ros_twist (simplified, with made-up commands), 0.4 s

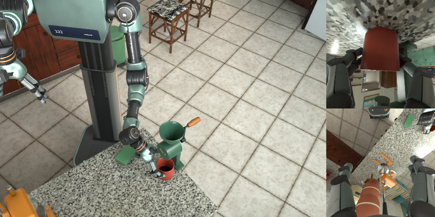R 624 3 1442, 0 0 -100, 0 100 0, 126, tips 0 -75 146, 12 74 147, -12 74 147. L 515 479 930, 16 71 -69, -98 21 0, 72, tips 0 46 145, 12 -44 147, -12 -43 147. Camera 1259 516 2170, -67 -5 -74, -12 99 4

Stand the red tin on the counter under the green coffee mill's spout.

right_twist: {linear: {x: 0.000, y: 0.000, z: 0.000}, angular: {x: 0.00, y: 0.00, z: 0.00}}
right_gripper: {position: 0.126}
right_thumb: {thumb_x: 0.000, thumb_y: 0.000, thumb_z: 0.000}
right_index: {index_x: 0.000, index_y: 0.000, index_z: 0.000}
right_middle: {middle_x: 0.000, middle_y: 0.000, middle_z: 0.000}
left_twist: {linear: {x: -0.001, y: -0.001, z: -0.001}, angular: {x: 0.00, y: 0.00, z: 0.00}}
left_gripper: {position: 0.080}
left_thumb: {thumb_x: 0.000, thumb_y: 0.036, thumb_z: 0.001}
left_index: {index_x: 0.000, index_y: -0.031, index_z: 0.001}
left_middle: {middle_x: 0.000, middle_y: -0.030, middle_z: 0.001}
